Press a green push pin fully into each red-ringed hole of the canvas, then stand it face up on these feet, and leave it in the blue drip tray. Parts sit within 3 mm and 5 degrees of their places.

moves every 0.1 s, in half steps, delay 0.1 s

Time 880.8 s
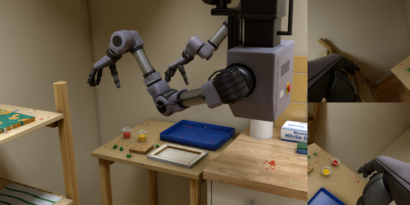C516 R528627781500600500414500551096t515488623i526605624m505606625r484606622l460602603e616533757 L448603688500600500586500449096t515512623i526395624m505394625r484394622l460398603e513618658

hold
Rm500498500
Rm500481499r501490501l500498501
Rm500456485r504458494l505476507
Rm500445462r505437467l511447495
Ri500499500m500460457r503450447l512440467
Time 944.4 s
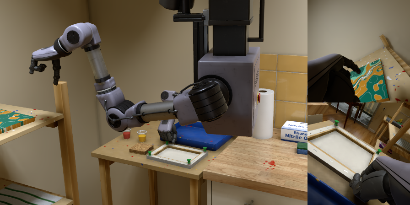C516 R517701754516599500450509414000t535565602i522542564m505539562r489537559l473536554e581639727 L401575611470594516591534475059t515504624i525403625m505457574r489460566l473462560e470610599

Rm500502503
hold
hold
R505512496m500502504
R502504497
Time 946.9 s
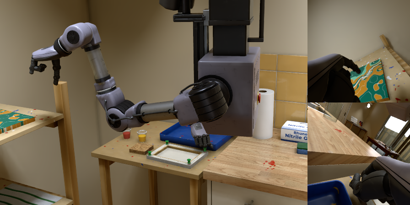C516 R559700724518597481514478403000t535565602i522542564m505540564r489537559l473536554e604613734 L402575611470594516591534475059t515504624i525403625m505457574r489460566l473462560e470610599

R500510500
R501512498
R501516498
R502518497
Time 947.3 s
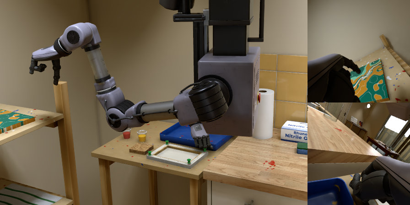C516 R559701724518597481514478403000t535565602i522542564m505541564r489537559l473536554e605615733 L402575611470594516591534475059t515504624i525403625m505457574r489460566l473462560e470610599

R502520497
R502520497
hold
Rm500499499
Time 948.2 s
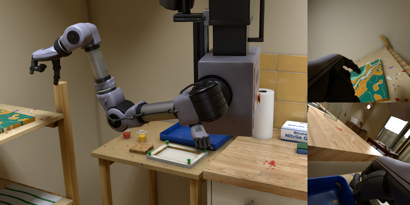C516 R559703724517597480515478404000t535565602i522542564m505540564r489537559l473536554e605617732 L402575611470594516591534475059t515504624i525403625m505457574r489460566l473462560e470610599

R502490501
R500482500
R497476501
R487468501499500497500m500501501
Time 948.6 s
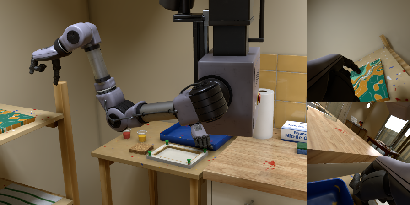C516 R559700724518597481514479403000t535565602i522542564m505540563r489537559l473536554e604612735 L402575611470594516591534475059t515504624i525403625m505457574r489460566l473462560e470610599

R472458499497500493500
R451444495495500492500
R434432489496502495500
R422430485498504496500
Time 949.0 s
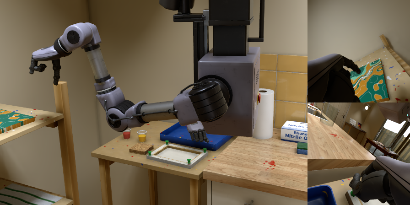C516 R553691724521596480513476404000t535565602i522542564m505541564r489537559l473536554e601609737 L402575611470594516591534475059t515504624i525403625m505457574r489460566l473462560e470610599

R420440474499506494500
R430480449499506494500
R450522429499506494500
R476550414500506496500
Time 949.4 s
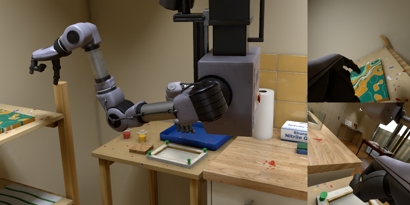C516 R537680718524595478509476403000t535565602i522542564m505541564r489537559l473536554e595622734 L402575611469594516591534475059t515504624i525403625m505457574r489460566l473462560e470610599

R501562416503506499500
R517562423503510507500
R522556434504514512500
R521542452504514512500
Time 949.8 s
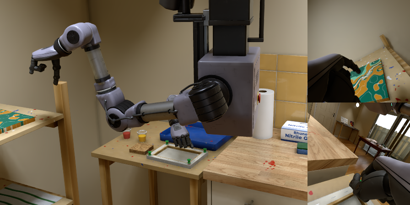C516 R535692699523595478503477403000t535565602i522542564m505541564r489537559l473536554e598639722 L402575611470594516591534475059t515504624i525403625m505457574r489460566l473462560e470610599

R514528466501510510500
R505520484501506506500
R500516496
R500512500
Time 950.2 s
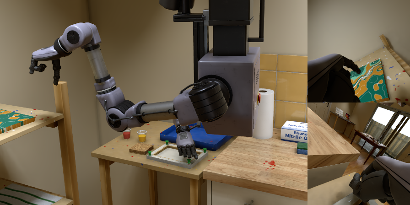C516 R538699692515597479497479402000t535565602i522542564m505541564r489537559l473536554e606638719 L402575611470594516591534475059t515504624i525403625m505457574r489460566l473462560e470610599

R500510500
R502510501
R502512501
R503516499m500499499
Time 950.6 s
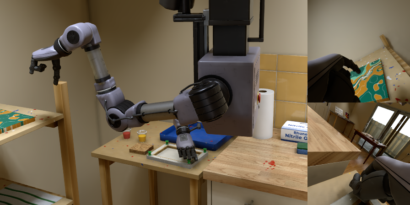C516 R538701691514597478497478402000t535565602i522542564m505541564r489537559l473536554e606640717 L402575611470594516591534475059t515504624i525403625m505457574r489460566l473462560e470610599

R503520499
R503522499
R504524500
hold
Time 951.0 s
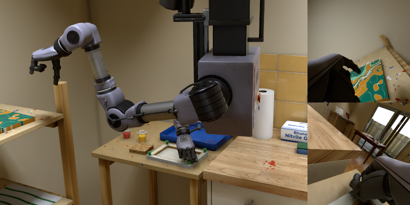C516 R538702691514597478498478403000t535565602i522542564m505540564r489537559l473536554e606642716 L402575611470594516591534475059t515504624i525403625m505457574r489460566l473462560e470610599

hold
R503518499
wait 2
R502512501
R501506503
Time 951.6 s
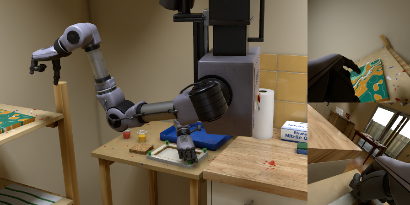C516 R538703691513597478498478403000t535565602i522542564m505540564r489537559l473536554e606642716 L402575611470594516591534475059t515504624i525403625m505457574r489460566l473462560e470610599

R501498503
R499490502
R500482500
R498478499
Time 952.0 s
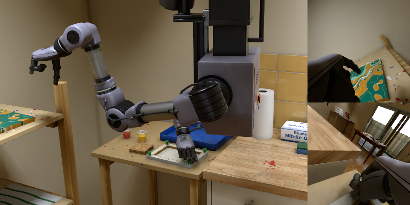C516 R538700691514597479497479402000t535565602i522542564m505540564r489537559l473536554e606639718 L402575611470594516591534475059t515504624i525403625m505457574r489460566l473462560e470610599

R493472496498496496500 L504500500506500501500
R482466487496494495500 L508500503513500501500
R460464466491494499500 L511498502519498500500
R441466447486496503500 L512498503522498502500
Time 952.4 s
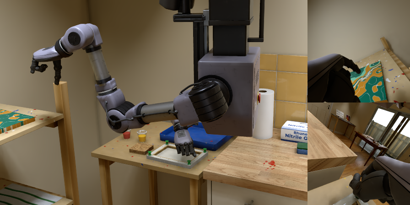C516 R534693688517596476500476403000t535565602i522542564m505540564r489537559l473536554e601643717 L403574611469592524591536478059t515504624i525403625m505457574r489460566l473462560e470612599

R431472436482502510500 L513498501527498503500
R429478432479508518500 L515498502528498501500
R429484432480510521500 L517498503528498501500
R427484431482512522500 L517498503527500503500
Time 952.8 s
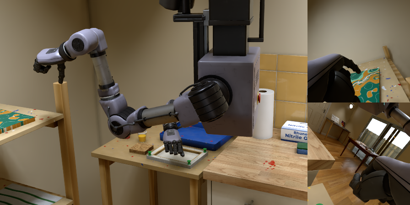C516 R518688673505592462500462407000t535565602i522542564m505540564r489537559l473536554e591657705 L406573613467585542590541488059t515504624i525403625m505457574r489460566l473462560e472618598

R430486435482512522500 L515500502525500501500
R440488446484510518500 L512500503522500502500
R454490460487508513500 L510500504518500502500
R472494473492506509500 L506498501512500500500
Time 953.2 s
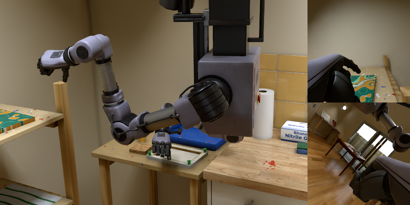C516 R505685661491587452499452412000t535565602i522542564m505540564r489537559l473536554e585664694 L409573614465577554590544495059t515504624i525403625m505457574r489460566l473462560e473622597

R485498486
R496500495499502502500
hold
hold
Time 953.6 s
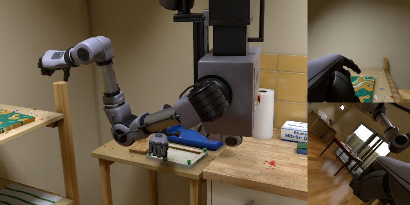C516 R502684658487586451498450413000t535565602i522542564m505540564r489537559l473536554e583667689 L409573614466575557590544496059t515504624i525403625m505457574r489460566l473462560e474623597

R500500500
B500500495
B501500487
B502500479
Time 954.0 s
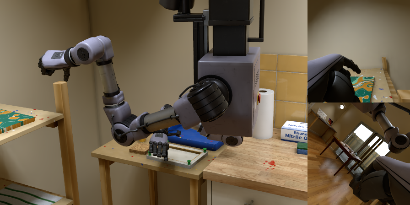C516 R502684659486586451497450414000t535565602i522542564m505540564r489537559l473536554e584667689 L410573615466575557590544495059t515504624i525403625m505457574r489460566l473462560e474623597

B503501470
B504502462
R500500500 B505502454
B506502447
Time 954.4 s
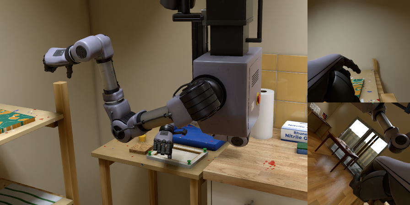C516 R508684666481586453487450414000t535565602i522542564m505540564r489537559l473536554e592667686 L410573634473575561588544485059t515504624i525403625m505457574r489460566l473462560e472623609

B506502439
B507502435
B507502430
B508502427
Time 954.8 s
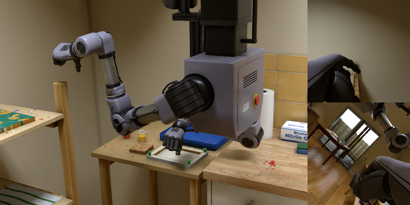C516 R517684675473586457473450418000t535565602i522542564m505540564r489537559l473536554e602667682 L415573660484575564584544470059t515504624i525403625m505457574r489460566l473462560e472623622

B508502422
B508503419
B508503419
B509503419
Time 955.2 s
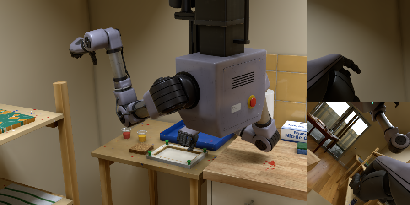C516 R534684686462586465452450428000t535565602i522542564m505540564r489537559l473536554e619666668 L432573698502575566573544448059t515504624i525403625m505457574r489460566l473462560e477623649

B509502419
B508502422
B508502425
B508503428
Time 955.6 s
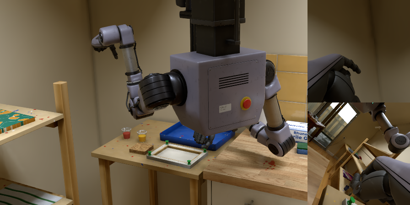C516 R551684691455586475436450442000t535565602i522542564m505540563r489537559l473536554e630666653 L455573728518575564559544432059t515504624i525403625m505457574r489460566l473462560e487623669

B507503433
B506502438
B505501446
B505501453
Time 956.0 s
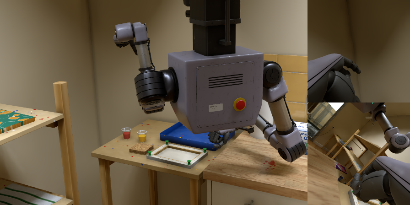C516 R565684692451586485426450455000t535565602i522542564m505540564r489537559l473536554e635667640 L478573746530575559545544422059t515504624i525403625m505457574r489460566l473462560e499623683

B504502459
B503502468
B503501477
B502500485
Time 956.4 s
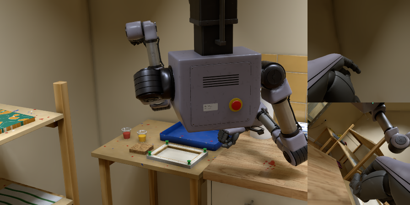C516 R573684691450586490422450463000t535565602i522542564m505540564r489537559l473536554e637667633 L492573754536575556536544418059t515504624i525403625m505457574r489460566l473462560e506623689

hold
hold
hold
L500500500
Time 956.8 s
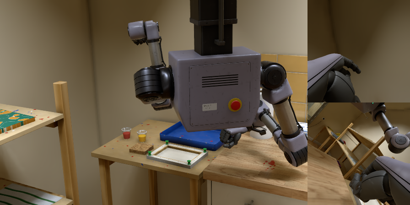C516 R574684691450586490421450464000t535565602i522542564m505540564r489537559l473536554e637667632 L494573755536575556536544418059t515504624i525403625m505457574r489460566l473462560e507623690

hold
hold
R493478507503500499500 L503528499493500496500
R487454518504500500500 L507558497486502489500
R481428526508502503500 L509588494477502483500
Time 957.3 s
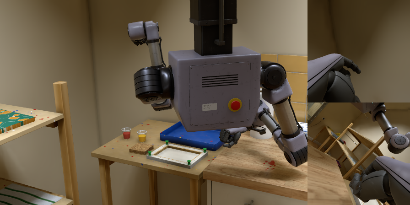C516 R573682692450586491421450463000t535565602i522542564m505540564r489537559l473536554e637667633 L494575755537575554536542417059t515504624i525403625m505457574r489460566l473462560e507624689

R474408534511504502500 L510610492471502479500
R468400539509504501500 L512622491467502477500
R460406546504504500500 L512622491467502477500
R446426556494502501500 L514622490467502477500
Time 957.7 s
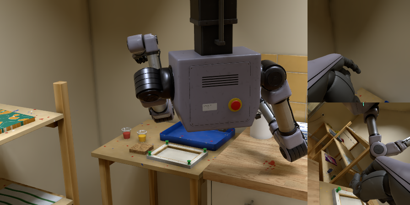C516 R568664699449586498421452462000t535565602i522542564m505540564r489537559l473536554e634666644 L497598753550578538539519410059t515504624i525403625m505457574r489460566l473462560e506636682

R432454564485500505500 L513624487467502477500
R426504562476498509500 L511622486466502479500
R433550548472498511500 L513620482466500479500
R455588526475500510500 L515624479463500479500
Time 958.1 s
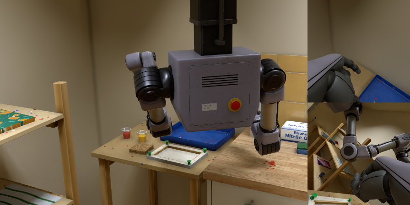C516 R554654712446584489422446467000t535565602i522542564m505540563r489537559l473536554e611667660 L500625749563575517539489408059t515504624i525403625m505457574r489460566l473462560e503649672

R482608506480504509500 L517624477463500479500
R508608486486510510500 L517622477463500479500
R523592479493516512500 L515620476465500481500
R521570485497514508500 L512614477468500483500
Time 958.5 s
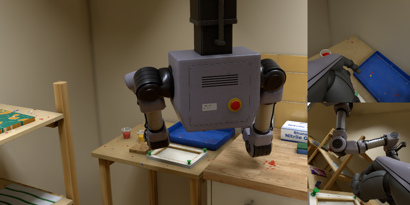C516 R548675714439576477427435479000t535565602i522542564m505540563r489537559l473536554e606668656 L504652744575566497534458416059t515504624i525403625m505457574r489460566l473462560e500658661

R511548493501508503500 L510604480473500486500
R503524499 L505582489485498490500
L500556496495498497500
R500500500500500500500 L501530498
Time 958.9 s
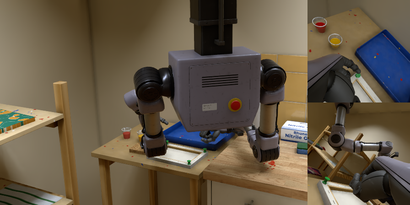C516 R551686712435573480428432484000t535565602i522542564m505540563r489537559l473536554e610670649 L507674739582556486529439426059t515504624i525403625m505457574r489460566l473462560e496662654

R500500500
L500500500500500500500
L500498500
hold
hold
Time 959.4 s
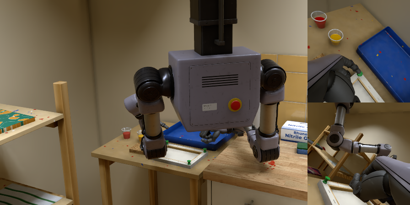C516 R551686712435573480428432484000t535565602i522542564m505540563r489537559l473536554e610670649 L507678739582556486529438427059t515504624i525403625m505457574r489460566l473462560e496663653

L500500500
hold
R499500502
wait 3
Lt505497501i500497500m500500501
Lt530480501i501489497m500501515r500501506l500500501
